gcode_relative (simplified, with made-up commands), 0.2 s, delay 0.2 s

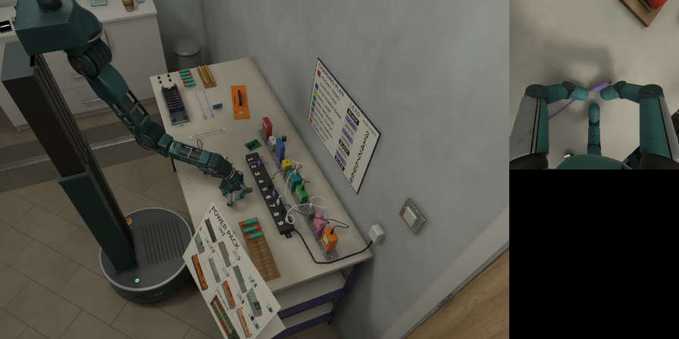R 449 -270 2, -8 -15 -98, -100 -2 8, 21, tips 0 -19 136, 17 10 136, -17 10 136. Base. Camera 221 -1145 1298, 22 60 -77, 94 -34 1

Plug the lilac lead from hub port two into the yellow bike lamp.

G91 G1 X2.7 Y-2.1 Z-1.3 A0.0 B0.0 C0.0 S22.6
